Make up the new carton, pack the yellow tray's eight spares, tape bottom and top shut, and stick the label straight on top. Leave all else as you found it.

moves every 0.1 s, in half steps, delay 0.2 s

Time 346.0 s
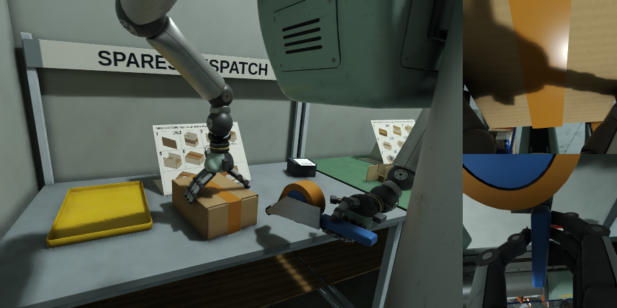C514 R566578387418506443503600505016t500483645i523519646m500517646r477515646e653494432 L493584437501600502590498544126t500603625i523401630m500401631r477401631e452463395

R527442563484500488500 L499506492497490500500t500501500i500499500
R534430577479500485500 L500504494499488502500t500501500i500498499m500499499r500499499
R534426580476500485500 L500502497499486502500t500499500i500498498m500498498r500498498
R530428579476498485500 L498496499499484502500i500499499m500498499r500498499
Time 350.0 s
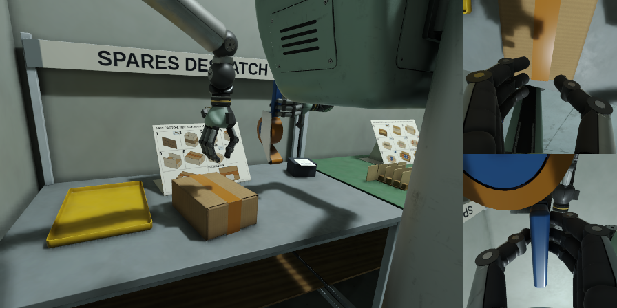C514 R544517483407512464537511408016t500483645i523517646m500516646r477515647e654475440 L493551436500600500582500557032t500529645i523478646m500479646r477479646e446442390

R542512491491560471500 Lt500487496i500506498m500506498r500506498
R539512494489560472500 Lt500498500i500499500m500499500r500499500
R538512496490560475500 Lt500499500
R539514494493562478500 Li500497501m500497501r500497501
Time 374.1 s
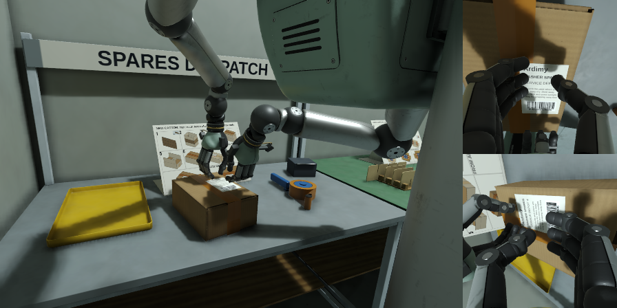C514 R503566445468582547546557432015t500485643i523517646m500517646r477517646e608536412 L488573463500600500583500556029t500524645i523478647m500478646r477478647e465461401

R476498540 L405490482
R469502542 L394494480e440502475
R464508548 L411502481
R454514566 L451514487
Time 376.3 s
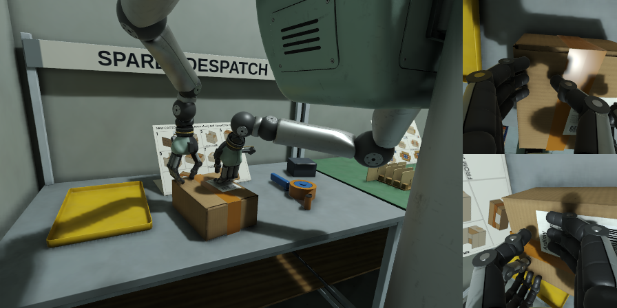C514 R493576462470584545547554430020t500479645i523517646m500517646r477517646e598536413 L463578459500600500583500556028t500523645i523478646m500478647r477478646e452464395

R528504458m500505501 Lt500501500
R528504458i500505502r500505501
R528504458i500505502m500505501
R512496471m500505501
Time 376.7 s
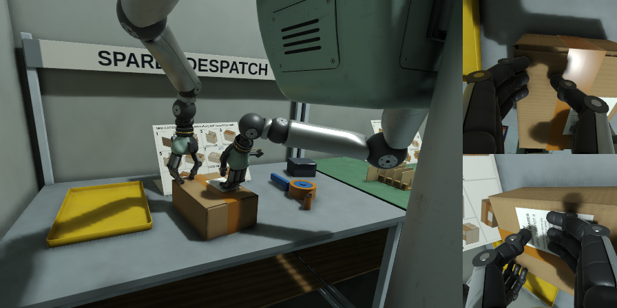C514 R499576453470584545547554430021t500479645i523518646m500518646r477518646e606536412 L463578459500600500583500556028t500523645i523478646m500478647r477478646e452464395

R482476500m500505501
R450466531i500505501m500504501r500503501
R429476558i500499499m500499500r500499500
R427492564i500497499m500497499r500498499
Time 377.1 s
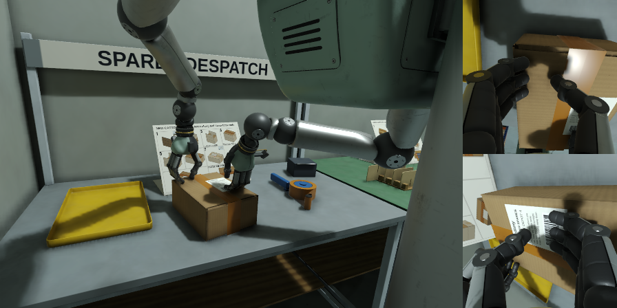C514 R498572451470584545547554430025t500479645i523522648m500522647r477521647e601537412 L463578459500600500583500556028t500524645i523478646m500478647r477478646e453464395

R436500559r500497499
R456506542e450488512 Lm500500499
R480512520m500499500r500499500e478494505 Lm500499500r500501500
R497518503
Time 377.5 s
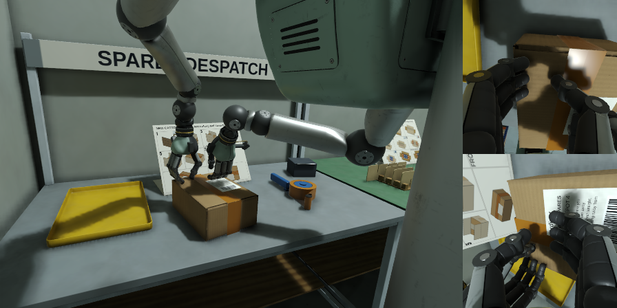C514 R484571464471585544547553430023t500479645i523520647m500520646r477520646e586535415 L463578459500600500583500556028t500524645i523478646m500478647r477478646e452464395

R503520500 Lm500500501
R508516491
R518508476
R527506463
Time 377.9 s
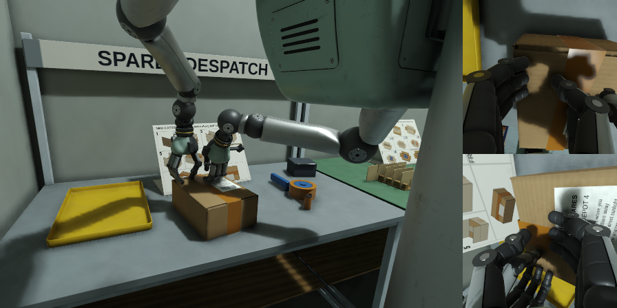C514 R482575465470585545547553430022t500479645i523519646m500519646r477519646e587534416 L463578459500600500583500556028t500524645i523478646m500478647r477478646e452464395

R529504457 Lr500500501
R529504457i500503501m500502501r500502501
R528504458m500503501
R528504458i500504501 Lm500499500
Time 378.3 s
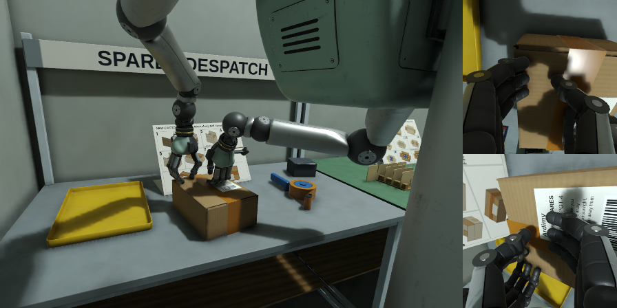C514 R487576458470584545547554430020t500479645i523517646m500517646r477517646e594536415 L463578459500600500583500556028t500524645i523478646m500478647r477478647e452464395

R529504457r500503501 Lr500499500
R529504457i500505501m500504502r500504501
R529504457
R526504464i500506502m500505502
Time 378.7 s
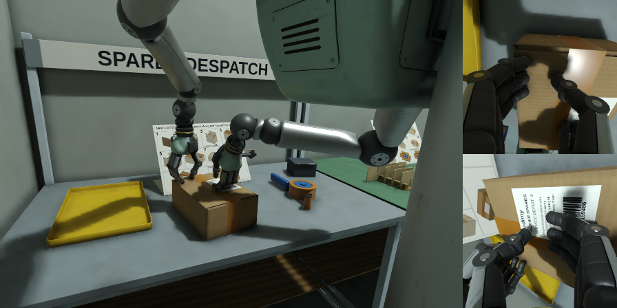C514 R493576449470584545547554430020t500479645i523517646m500517646r477517646e601535415 L463578459500600500583500556028t500524645i523478646m500478647r477478647e453464396

R514504480r500504501
hold
Rm500506501r500504501
hold
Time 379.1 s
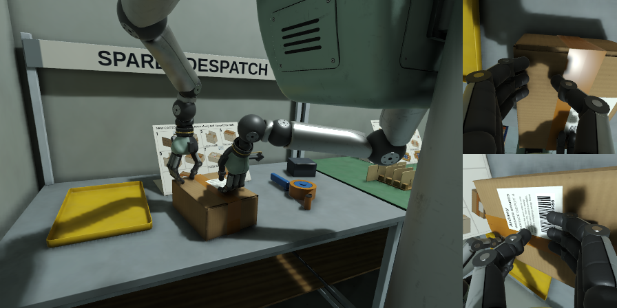C514 R497576444470584545547554430021t500479645i523518646m500517647r477518646e604535415 L463578459500600500583500556028t500524645i523478646m500478647r477478646e453464396

R506486500i500506501 L500486494
R512448505 L496452489t500499500
R522422514i500501500m500501500r500499500 L486426480
R542428528i500497499m500497499 L473428461t500499500
R557440541 L466438447t500501500
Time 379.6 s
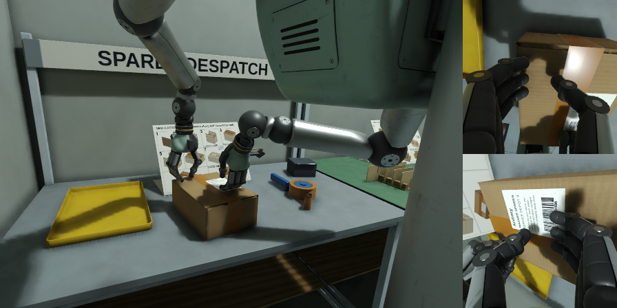C514 R498568445470585544547553430026t500479645i523523647m500523647r477522647e604538410 L462571458500600501583500556028t500524645i523478646m500478647r477478647e447457393

R560446546e494520437 L462442446t500501500
R559446548i500498500e480516441 L461444448
R559446551e465514446 L461444448
R560446549e453510454 L461444448
